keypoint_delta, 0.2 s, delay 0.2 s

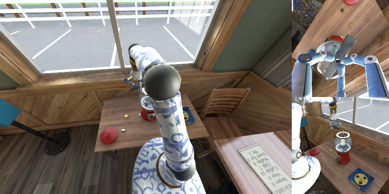R -56 471 507, -1 100 1, -35 -1 94, 19, tips 0 -24 133, 10 9 131, -11 9 131. Base. Head -7 49. Camera 883, 0 75 66, 100 0 0

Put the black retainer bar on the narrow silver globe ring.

R561435532493500512510500486t500506497i498495497m502495497 B500500500
